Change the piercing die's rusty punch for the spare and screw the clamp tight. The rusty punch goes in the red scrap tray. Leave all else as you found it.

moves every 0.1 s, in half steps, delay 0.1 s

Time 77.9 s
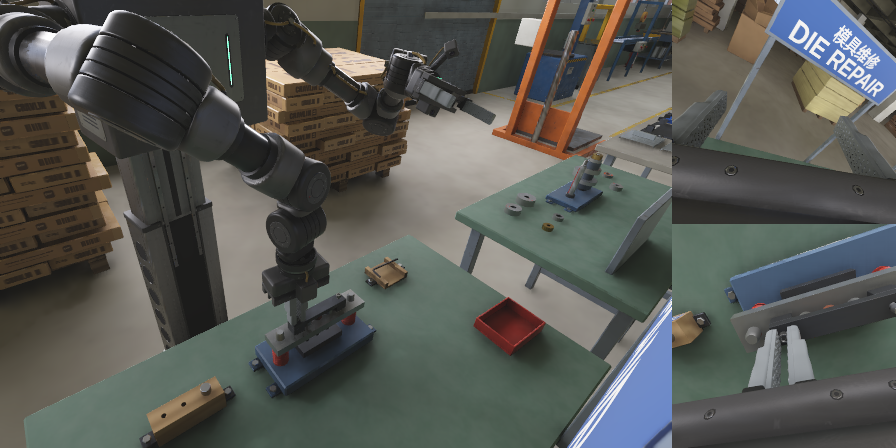C534 R490635376500600500577500563009e456522347 L565544420543507410416467457110e540581530

hold
hold
R500498500500548500510
R500498500500596500507
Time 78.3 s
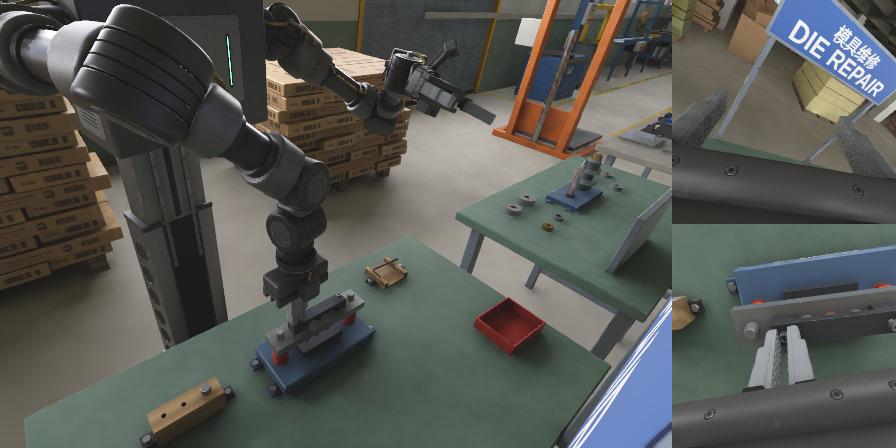C534 R490635376500600500572500570009e457522348 L565544420543507410416467457110e540581530

R499498498500628500500
R499502498500632500500
R499502498500634500500
R500502500500632500500
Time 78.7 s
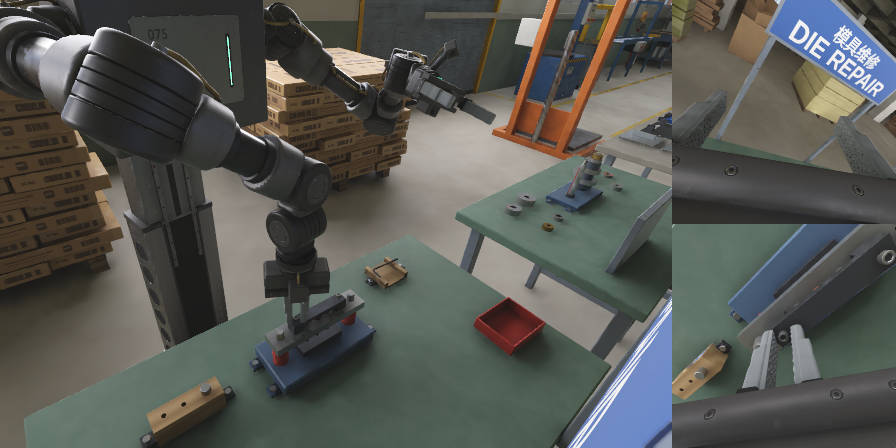C534 R490635376500600500600500507016e454527344 L565544420543507410416467457110e540581530

R500500500500632500500
R498500501500632500500e492526491
R498500501500632500500
R500498500500632500500
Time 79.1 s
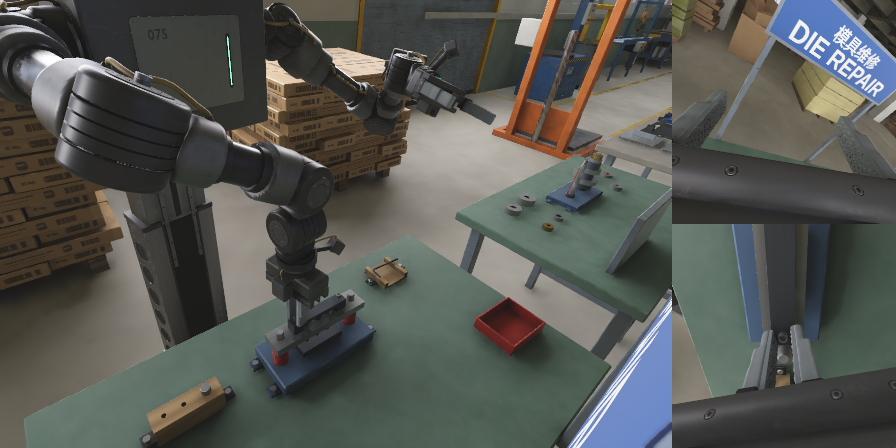C534 R490635375500600500570500428016e451533341 L565544420543507410416466457110e540581530

R500498500500632500500
R499500498500634500500
R500502500500632500500
R500502500500632500500e498514501
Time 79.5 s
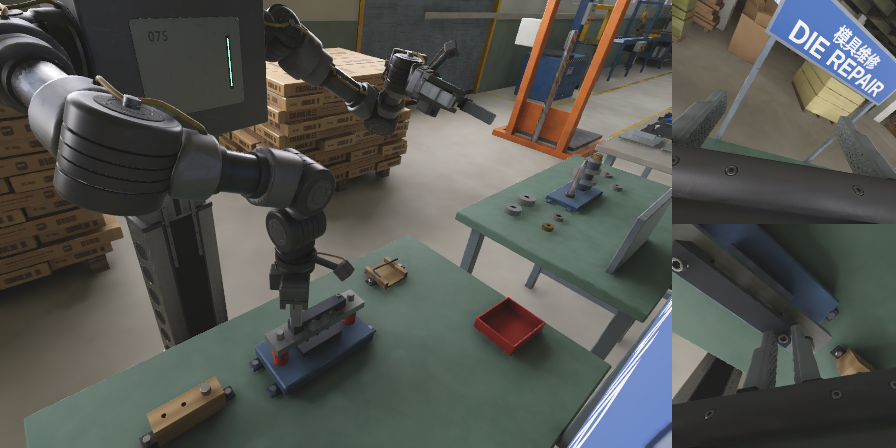C534 R490635376500600500491500400016e449539340 L565544420543507410416467457110e541581530

R500500500500632500500e498506501
R500498500500632500500e501500502
R498500501501632502500e500500500
R498500501501632502500e500502500
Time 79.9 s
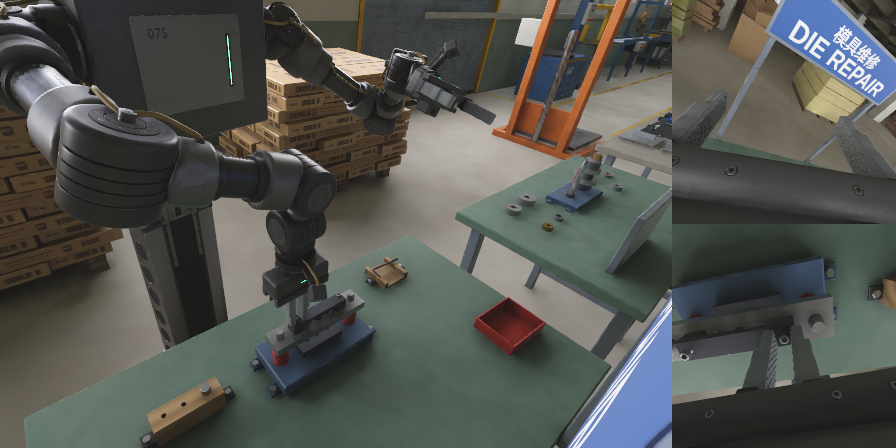C534 R491635376501600500418500442016e449541339 L565544420543507410416466457110e540581530

R500498500500632500500e500498500
R500500500500632500500e501504502
R499500498500634500500e500498500
R500500500500634500500e501502502
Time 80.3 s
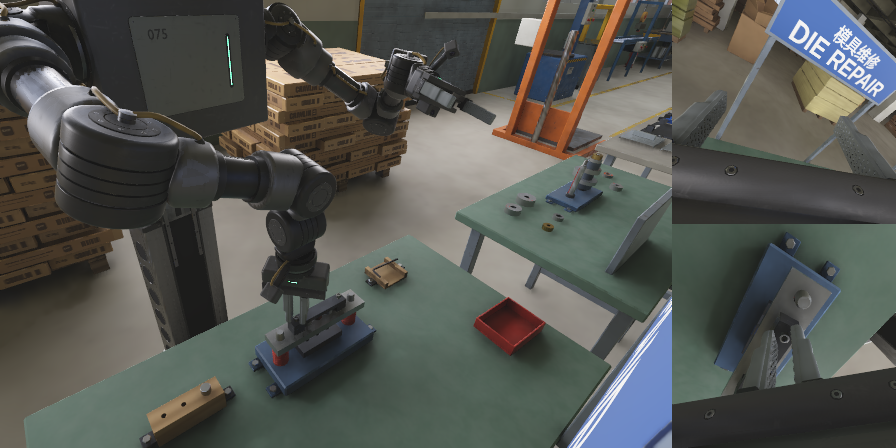C534 R490635376500600500403500525016e449541339 L565544420543507410416466457110e540581530

R499500498500630500500e505492503
R500500500501632502500
R500498500501632502500e500498500
R500500500500634500500e501502502
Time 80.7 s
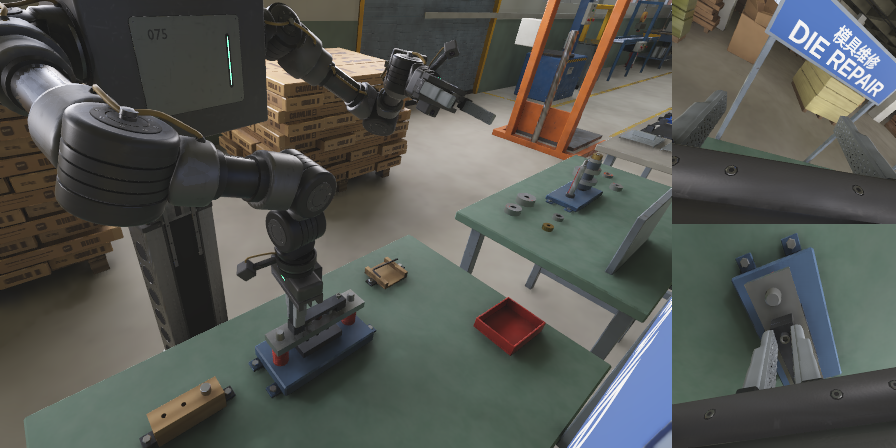C534 R490635375500600500456500590016e449541339 L565544420543507410416466457110e540581530

R500500500500634500500
R498500501500626500500
R498500501500584500500
hold
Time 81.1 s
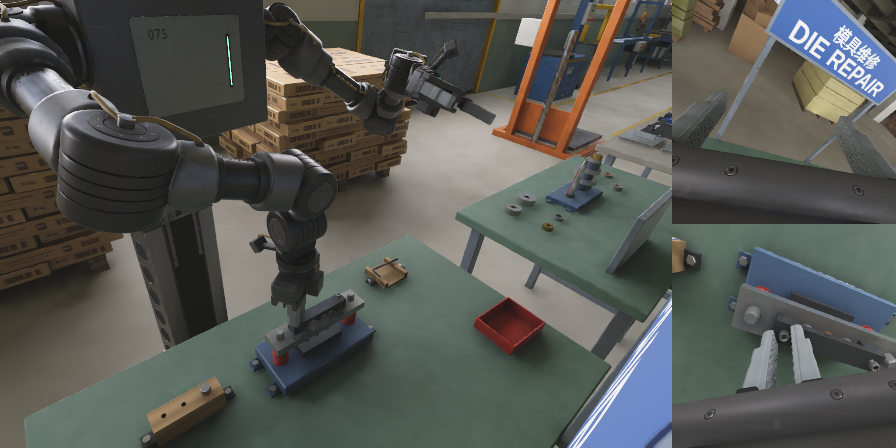C534 R491635376500600500540500592016e448543339 L565544420543507410416466457110e540581530

R499500498500508500500
hold
hold
R500500500
R500500500500492500484
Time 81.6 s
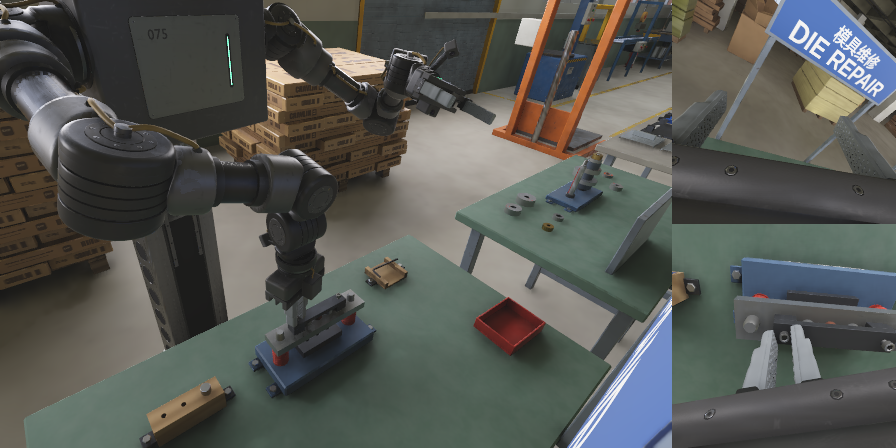C534 R490635376500600500554500584016e448544339 L565544420543507410416467457110e540581530

R500500500500452500500e504488502
R500500500500406500500
R500500500500376500500e512466505
R500500500500370500500
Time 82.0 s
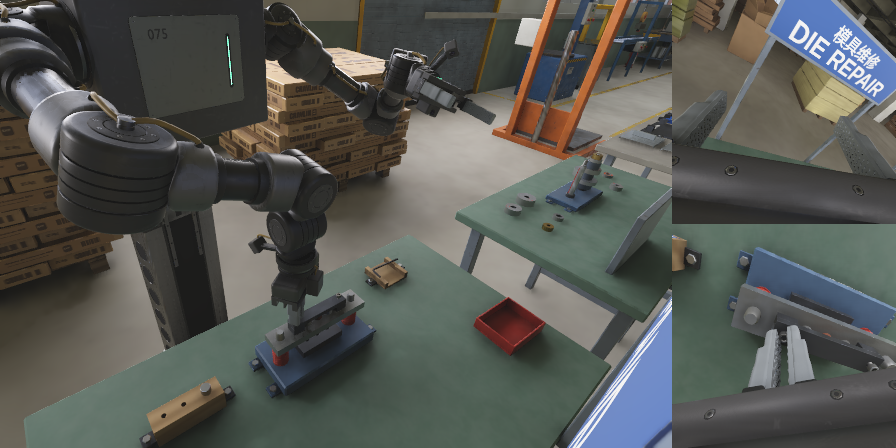C534 R490635376500600500518500598008e448543339 L565544420543507410416466457110e540581530

R500500500500370500500
R500500500500368500500
R500500500500368500500e511466509
R500500500499366498500
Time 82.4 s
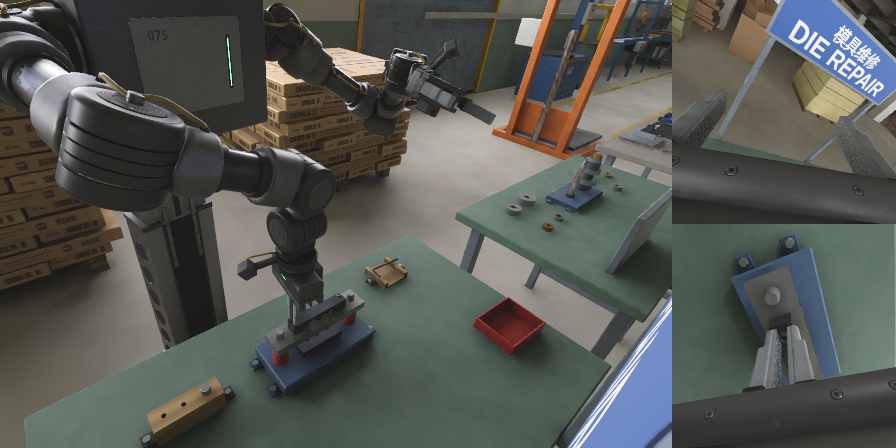C534 R490635376500600500438499578008e450537340 L565544420543507410416467457110e540581530

R502500499499366498500
R502500499500366500500
R502500499500370500500e515466514
R502500499500370500500
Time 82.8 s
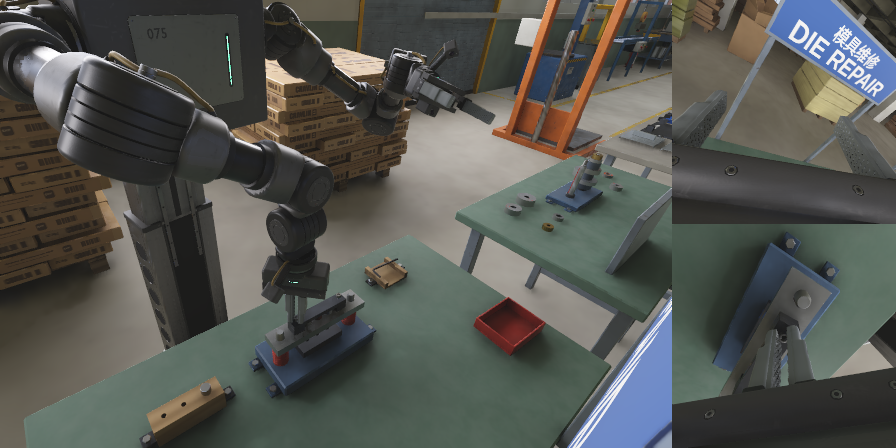C534 R490635376500600500400500503008e453531342 L565544420543507410416466457110e540581530

R502500499499366498500
R502500499499368498500e507482508
R502500499500368500500
R502500499500370500500e501498502
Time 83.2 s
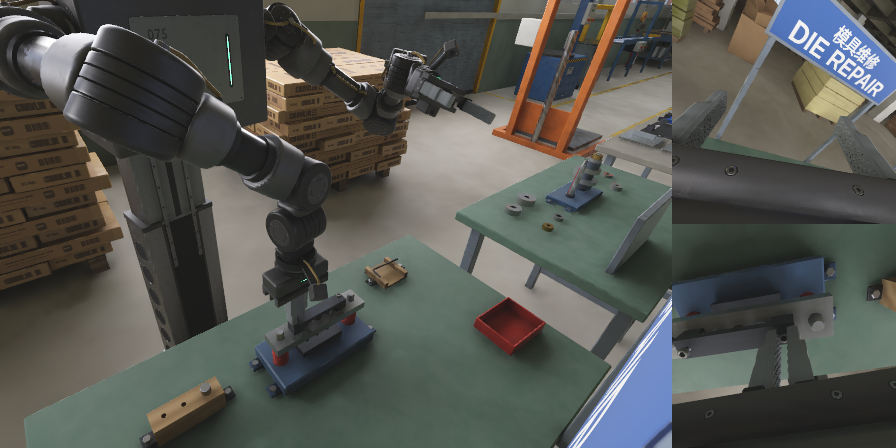C534 R490635376500600500433500426008e455525345 L565544420543507410416466457110e540581530

R502500499500368500500e498502494
R502500499502370499500e496506495
R502500499502368499500e497502497
R502500499500366500500e503496503
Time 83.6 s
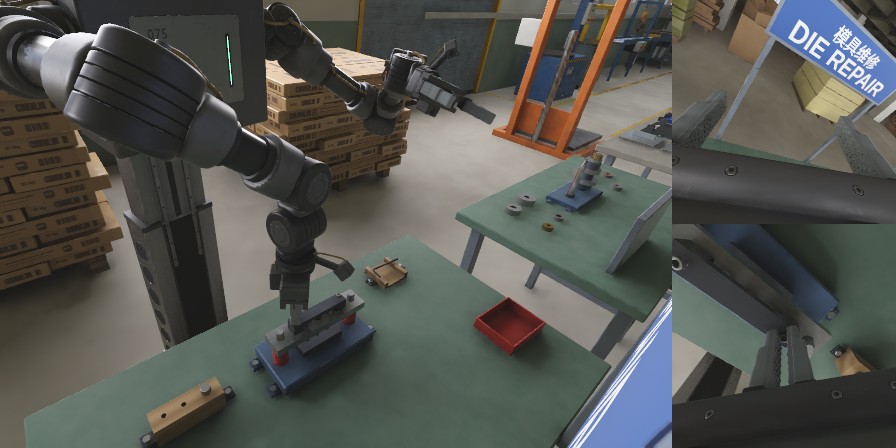C534 R490635376500600500513500401008e455525345 L565544420543507410416467457110e540581530

R502500499499368498500e500502500
R502500499500368500500
R502500499502368499500e497502497
R500500500500368500500e500502500
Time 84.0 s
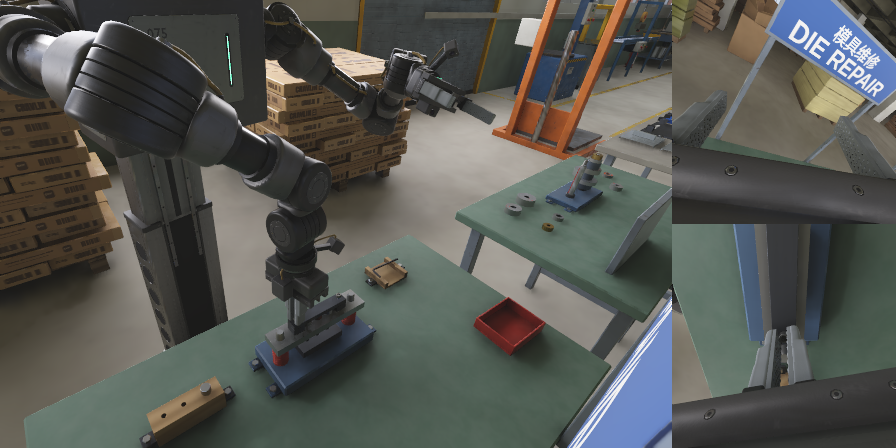C534 R490635376500600500584500446008e455525345 L565544420543507410416467457110e540581530

R500500500500368500500e496504493
R500500500500368500500
R500500500500370500500
R500500500500376500500
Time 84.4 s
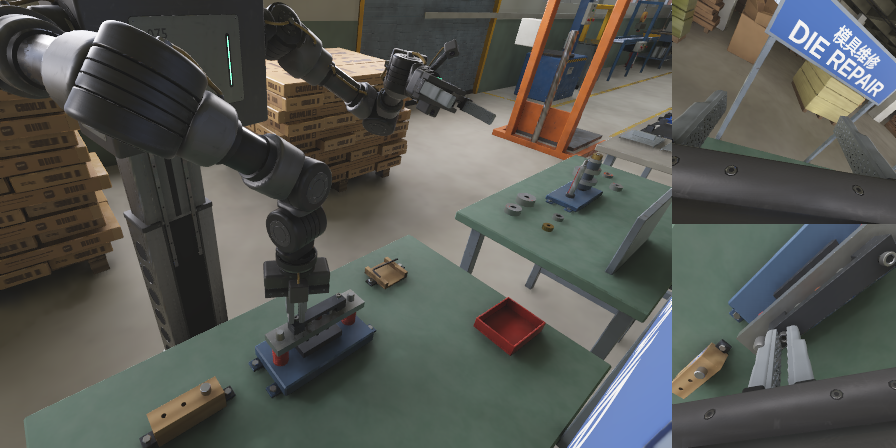C534 R490635376500600500596500529008e455524345 L565544420543507410416467457110e540581530

R500500500500416500500
R500500500500462500500
hold
hold
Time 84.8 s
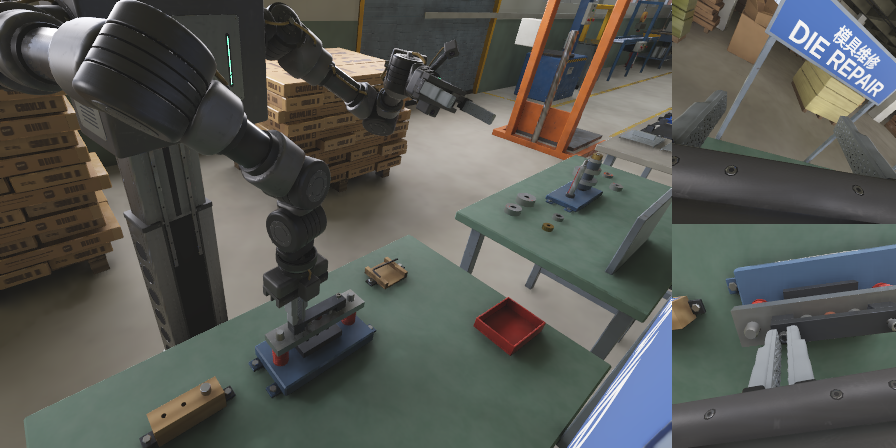C534 R490635376500600500572500570008e457521348 L565544420543507410416466457110e540581530

hold
hold
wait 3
R500502500500548500510
R500502500500596500507
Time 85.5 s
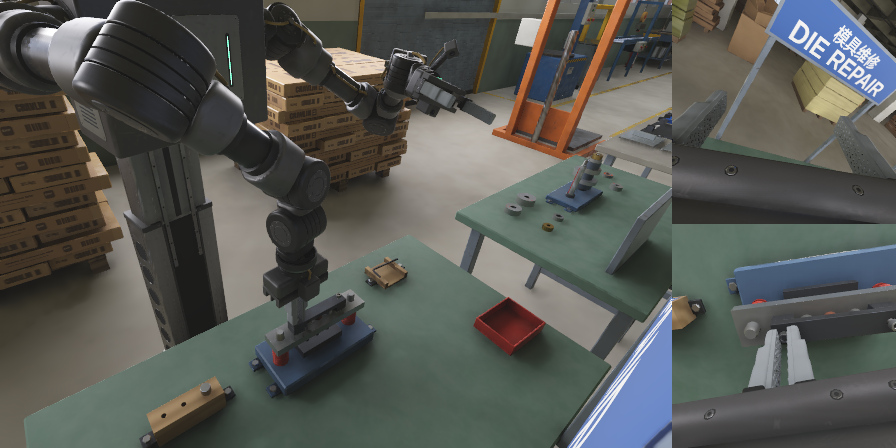C534 R490635376500600500572500570008e457521348 L565544420543507410416467457110e540581530

R500502500500628500500
R502500499500630500500
R499500498500632500500
R500500500500632500500
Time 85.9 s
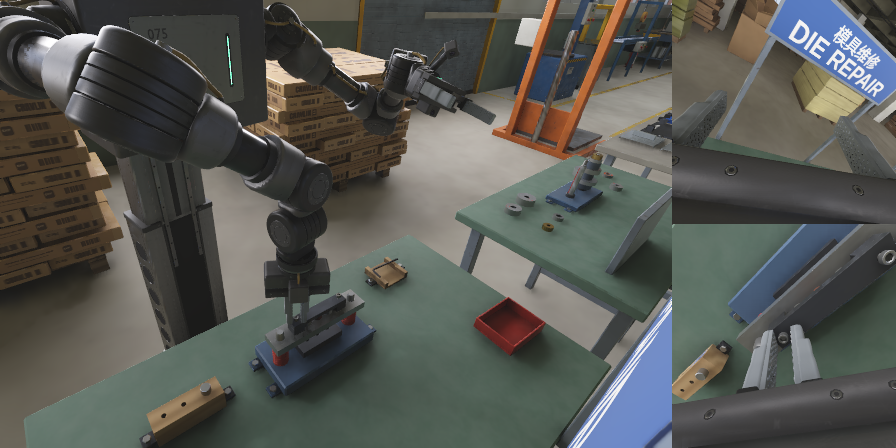C534 R491635376500600500600500506015e455526345 L565544420543507410416467457110e540581530

R500500500499632498500e490526488
R500500500500630500500
R500500500500632500500
R498500501500634500500
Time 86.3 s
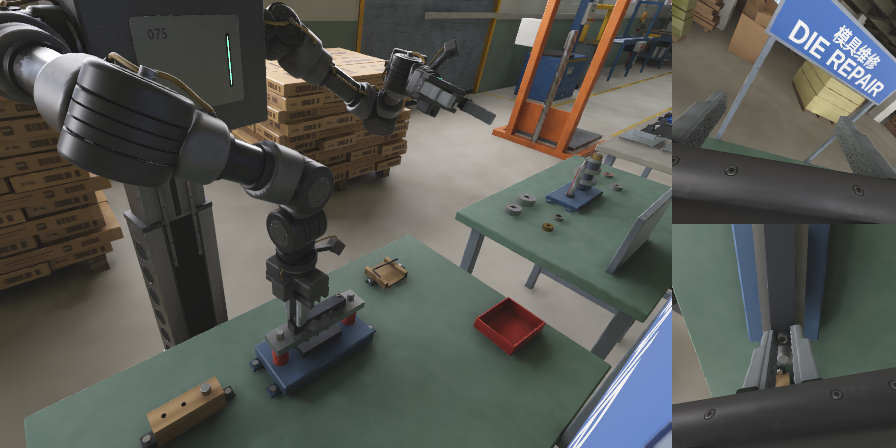C534 R491635375500600500570500429015e452532342 L565544420543507410416467457110e540581530

R500500500500634500500
R500500500500632500500
R500500500500632500500
R500500500500632500500e496524498
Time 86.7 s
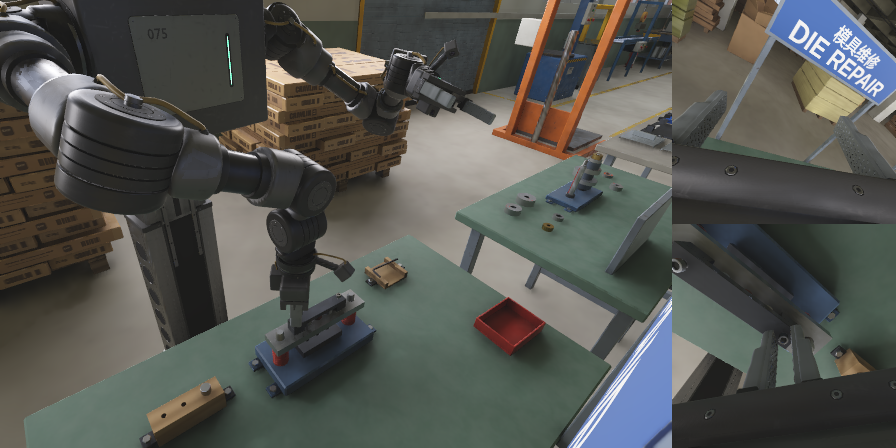C534 R491635376500600500490500400015e450538340 L565544420543507410416467457110e540581530

R500500500500632500500e500504500
R500500500500632500500
R498498501500632500500e500496500
R498500501500634500500e501502502
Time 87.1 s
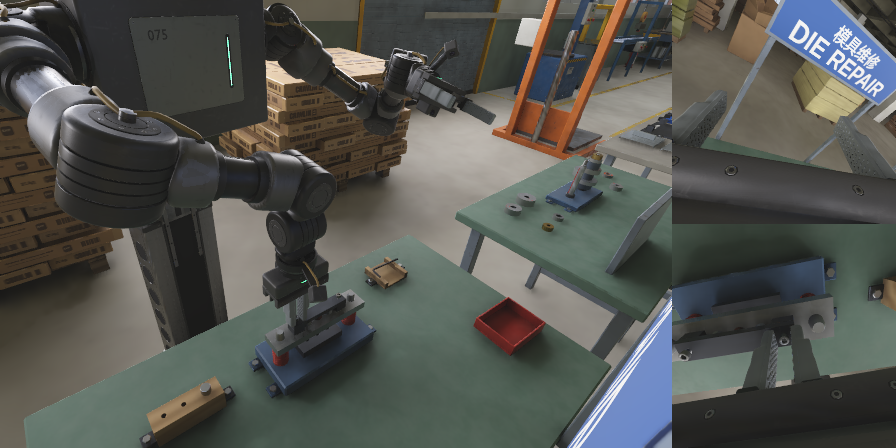C534 R491635375500600500418500442015e449541339 L565544420543507410416467457110e540581530

R499500498500632500500e505490503
R500500500501632502500
R500498500501632502500e500500500
R500500500500632500500e501500502
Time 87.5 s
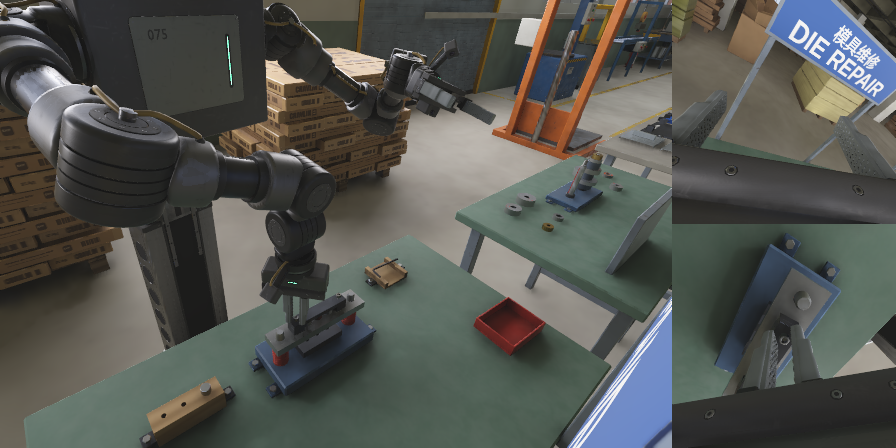C534 R490635375500600500403500525015e449541339 L565544420543507410416466457110e540581530

R499500498500632500500e505494503
R500500500500632500500e500498500
R500500500500632500500e500504500
R500500500500632500500e500500500
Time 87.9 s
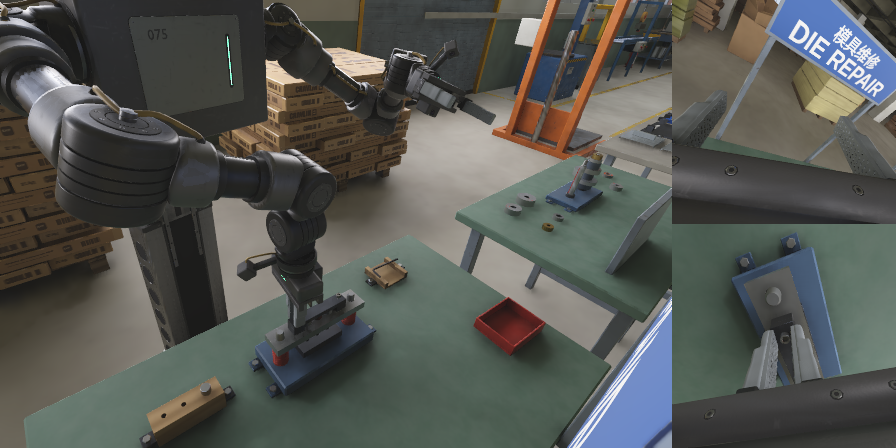C534 R490635375500600500456500590015e449541339 L565544420543507410416466457110e540581530

R498500501500632500500
R500498500500624500500e497512500
R498500501500586500500
hold
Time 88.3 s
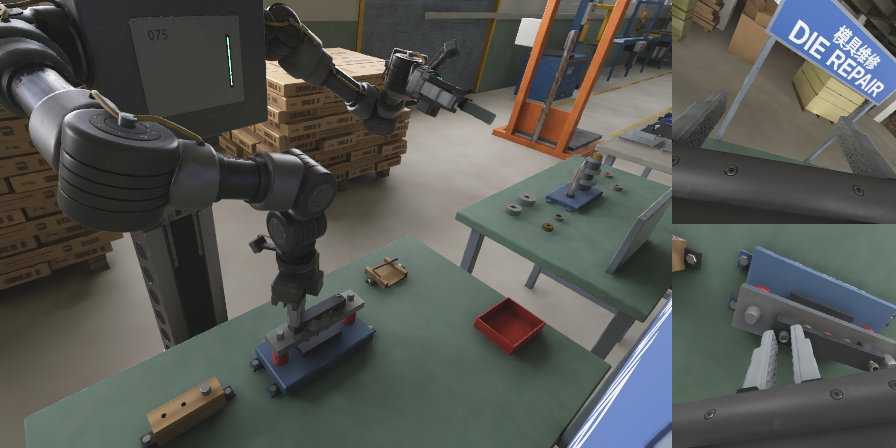C534 R491635376500600500539500592015e448542339 L565544420543507410416467457110e540581530

hold
hold
R500500497500452500485
R500498497500404500500
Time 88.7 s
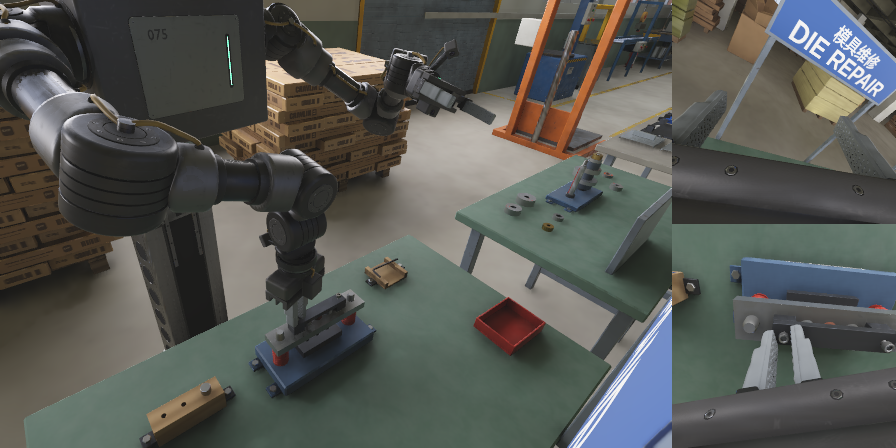C534 R490635376500600500554500584015e448543339 L565544420543507410416466457110e540581530

R499498498500372500500e507472502
R499498498500368500500
R499498498500368500500e511464506
R499498498500368500500
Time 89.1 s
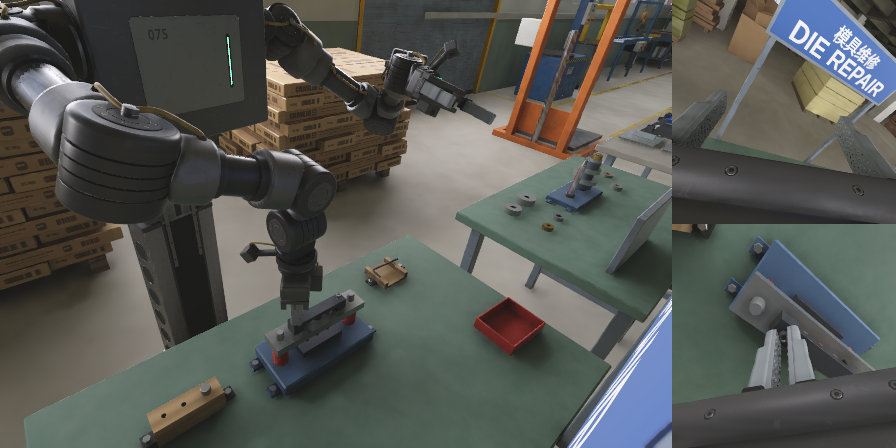C534 R491635376500600500486500599009e449539340 L565544420543507410416466457110e540581530

R499498498500368500500
R500498497498368501500e513468512
R499498496497368500500
R499498496499366498500e515460514
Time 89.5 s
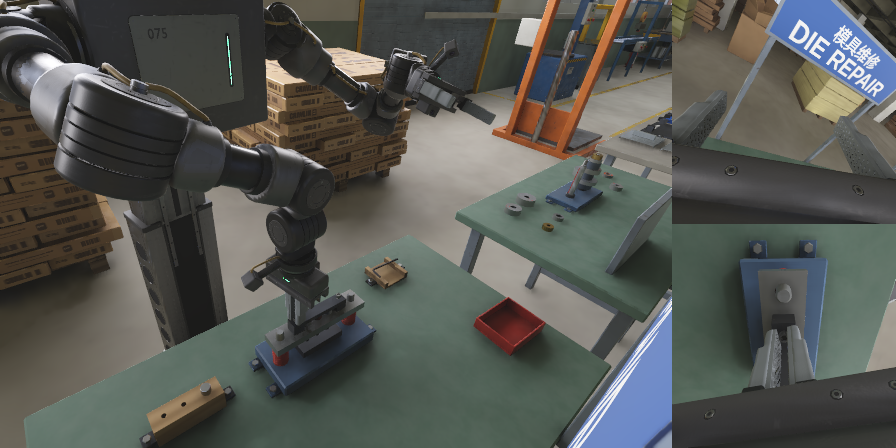C534 R491635376500600501416500554009e451534341 L565544420543507410416466457110e540581530

R500498497499368498500
R502498496499368498500
R502498496499368498500
R502498496500368500500e507480508
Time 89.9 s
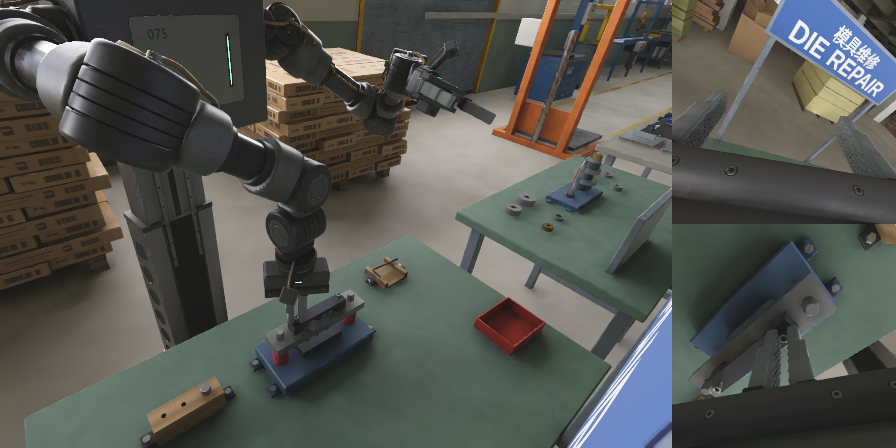C534 R490635376500600500404500471009e454527344 L565544420543507410416467457110e540581530

R502498496499368498500e501494502
R502498496499370498500
R503498497499370498500e500502500
R502498499499368498500
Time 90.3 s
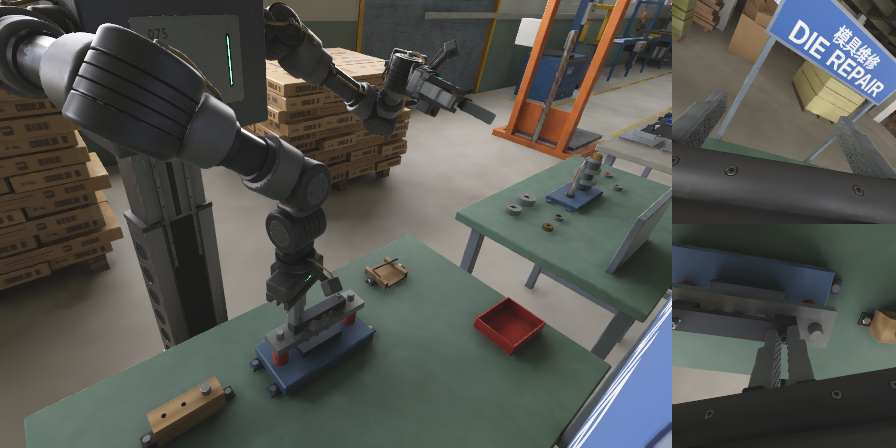C534 R490635376500600501460500408009e455525345 L565544420543507410416467457110e540581530

R502498499499366498500e499504498
R502498499500368500500e501498502
R502498499500368500500e499504498
R502498499500368500500e498500494
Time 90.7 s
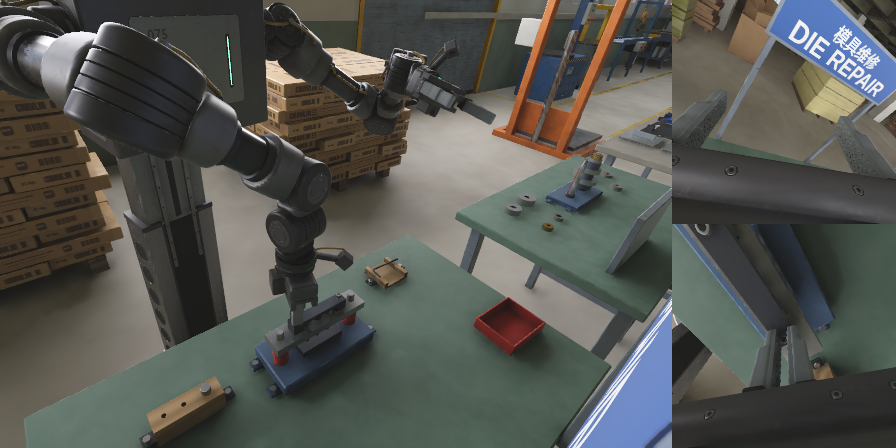C534 R490635376500600500544500410008e455525345 L565544420543507410416467457110e540581530

R502498499502368499500
R502498499502368499500e497500497
R502498499500368500500
R502498499499366498500
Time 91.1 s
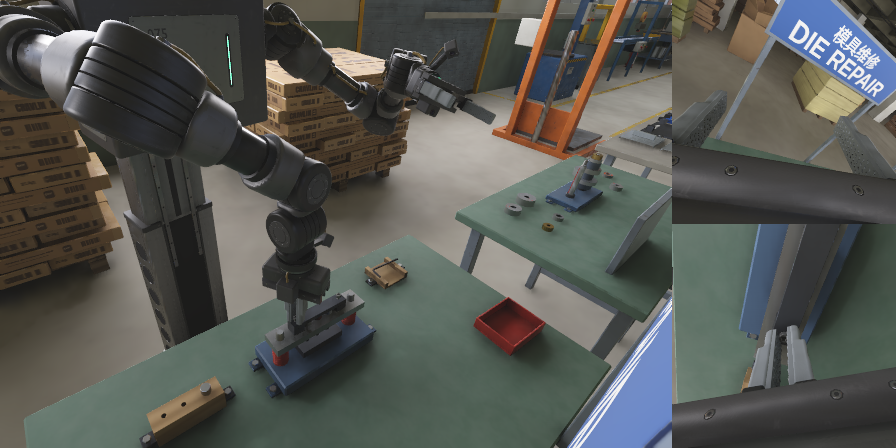C534 R490635376500600500597500475008e455525345 L565544420543507410416467457110e540581530

R502498499499368498500
R502498499499376498500
R502498499500416500500
hold
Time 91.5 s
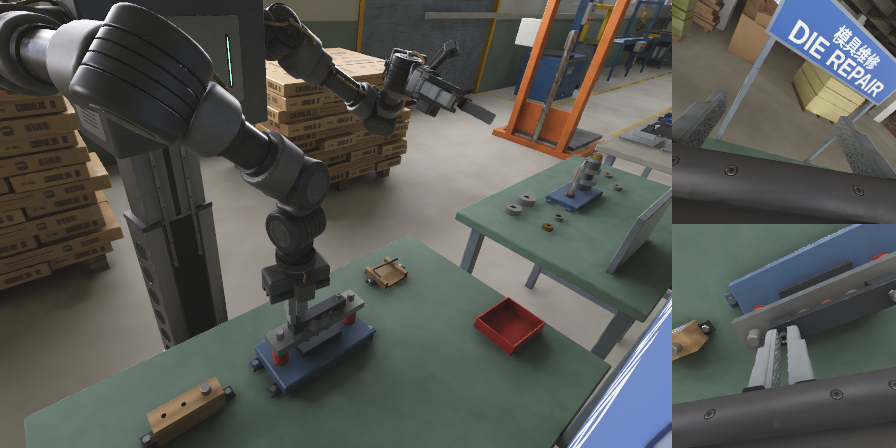C534 R490635376500600500582500557008e457521348 L565544420543507410416467457110e540581530

R502498499500492500500
hold
hold
R502498499500550500510
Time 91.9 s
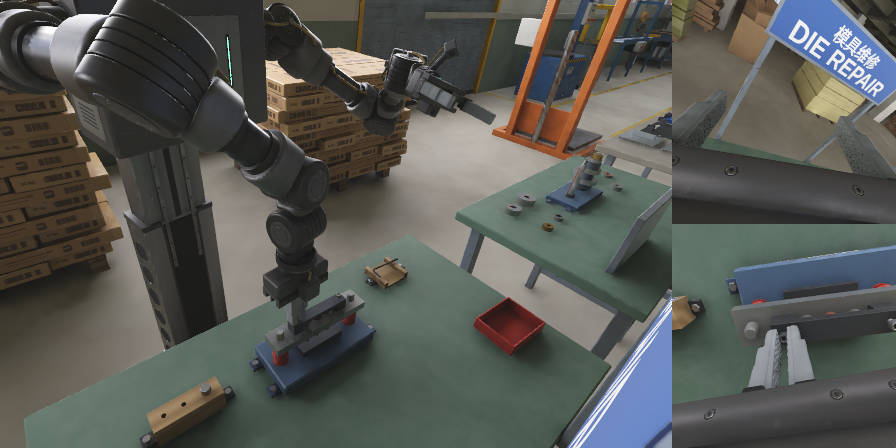C534 R490635376500600500571500570008e457520349 L565544420543507410416467457110e540581530

R502498499500600500507
R502498499500632500500
R497500500500636500500
R497500500500638500500
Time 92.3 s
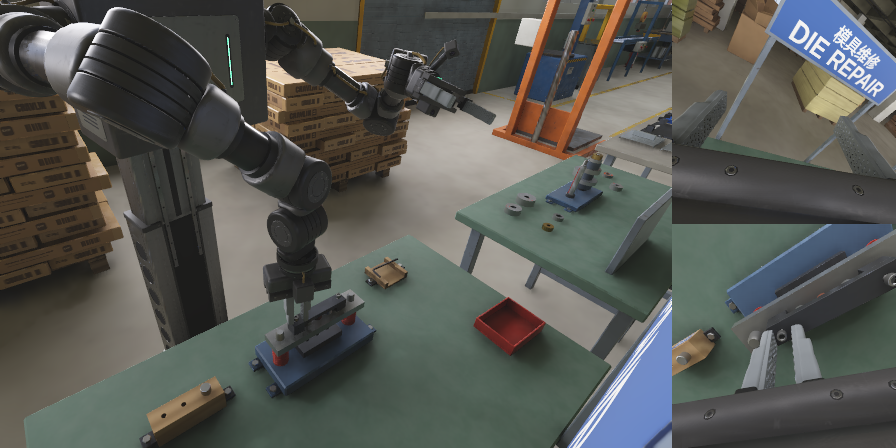C534 R491634375500600500596500527015e456523346 L565544420543507410416467457110e540581530

R498502501500636500500
R500502500500638500500
R500500500500638500500
R500500500500638500500
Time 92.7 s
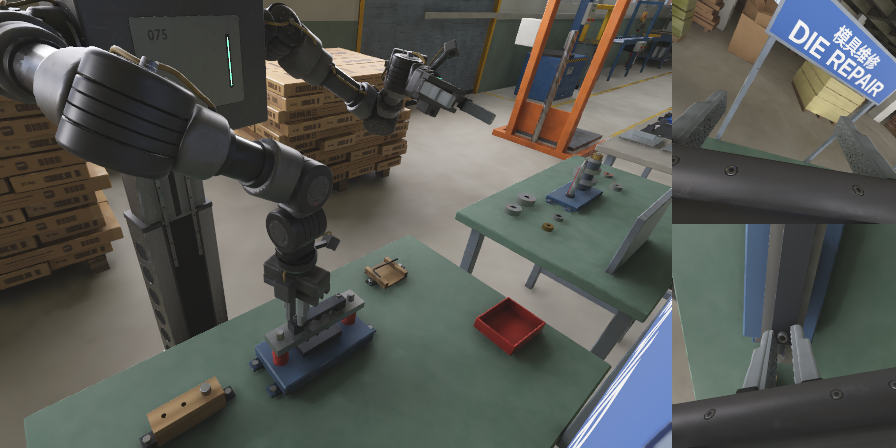C534 R491635375500600500581500441015e452530342 L565544420543507410416467457110e540581530

R498500501500638500500
R498500501498636501500e495526497
R498500501498638501500
R500500500500638500500
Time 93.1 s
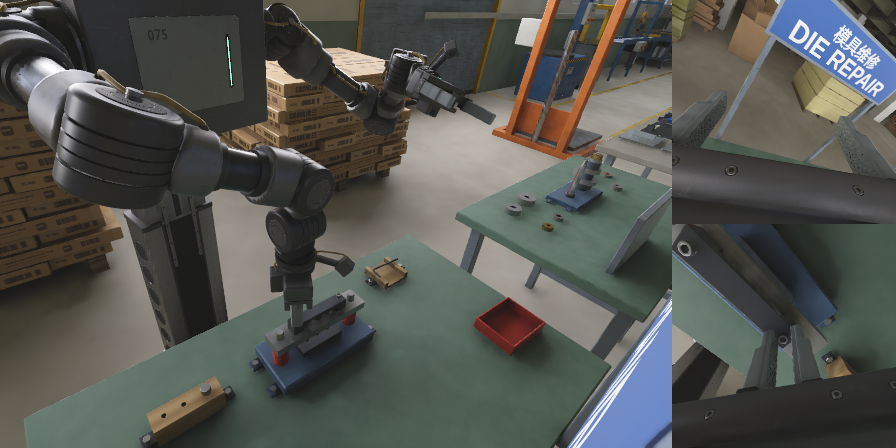C534 R490635375500600500505500400015e450536340 L565544420543507410416467457110e540581530

R500500500500638500500
R500500497500636500500e495512497
R500500500500636500500e501502502
R500500500500636500500e504488502
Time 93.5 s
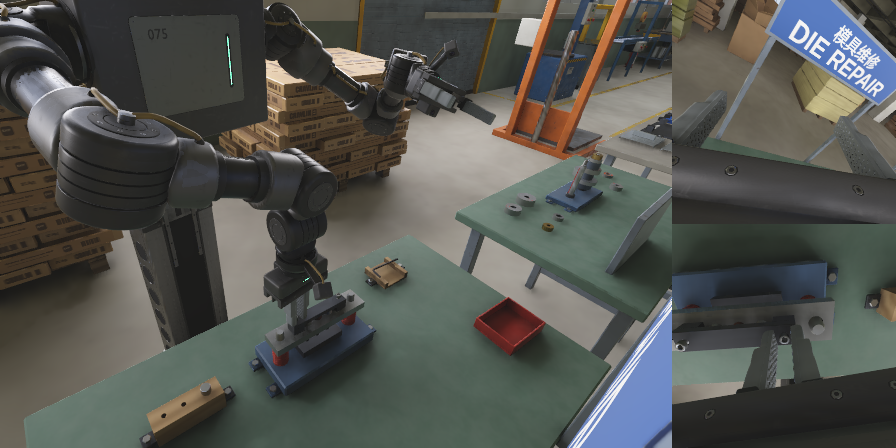C534 R491635375500600500424500435015e449541339 L565544420543507410416466457110e540581530

R500500503500638500500
R500498500500638500500e500496500
R500500500500638500500e501502502
R499500498500638500500e504488502
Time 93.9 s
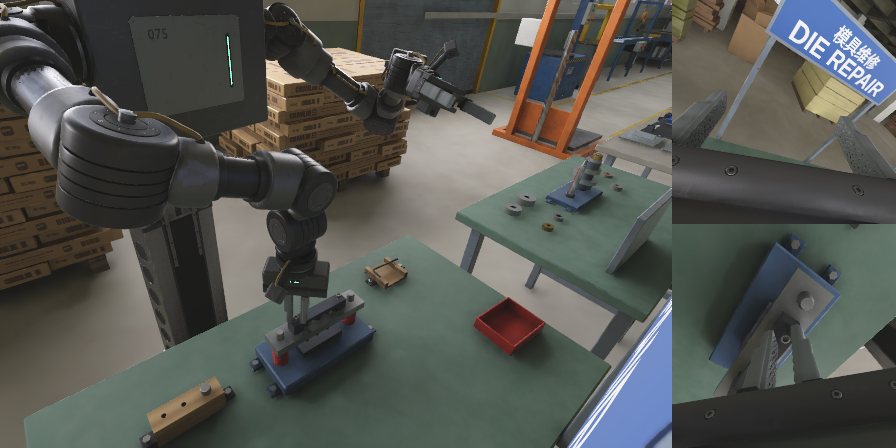C534 R491635376500600500402500518015e449541339 L565544420543507410416466457110e540581530

R498500501500630500500
R500498500500588500500
R500500500500542500500
hold
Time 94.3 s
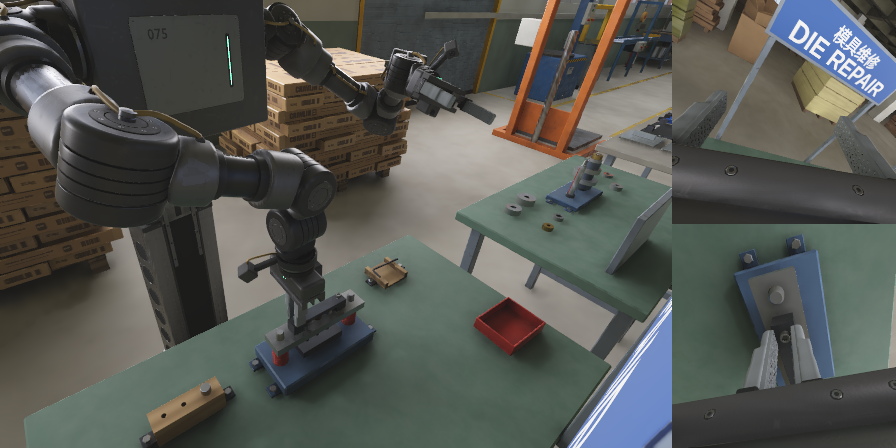C534 R491635375500600500444500583015e449541339 L565544420543507410416466457110e540581530

hold
hold
R500500503500450500484
R500500503500400500500e510472505
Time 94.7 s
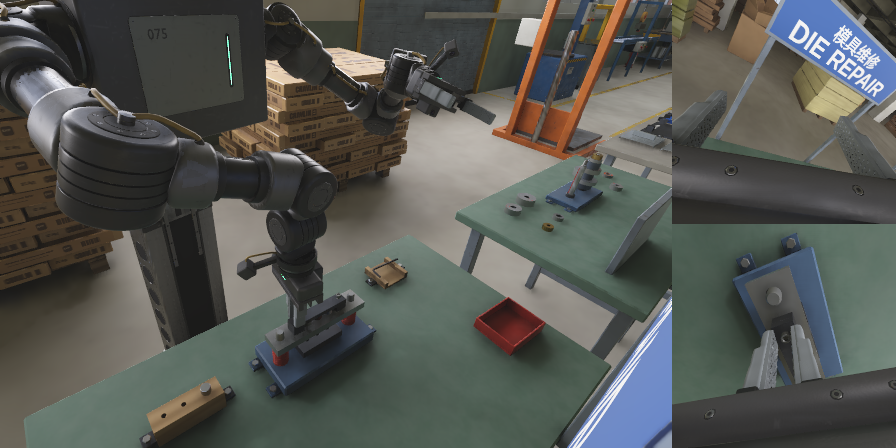C534 R491635375500600500448500585015e449541339 L565544420543507410416467457110e540581530

R500498503500366500500
R500498500500364500500
R500498500500362500500
R500498500500362500500e511466509
